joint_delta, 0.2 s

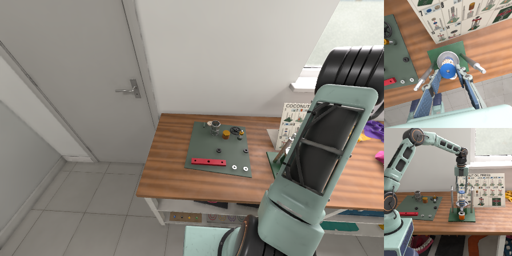R joints 27 42 -22 78 16 63 -48, 473 -379 213, 0 0 -100, -5 -100 0, 45. Torso joints 399. Base. Camera 1 139 738, 70 4 -71, 6 -100 0

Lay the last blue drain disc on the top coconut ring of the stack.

R502505501505503490502496 B500500500
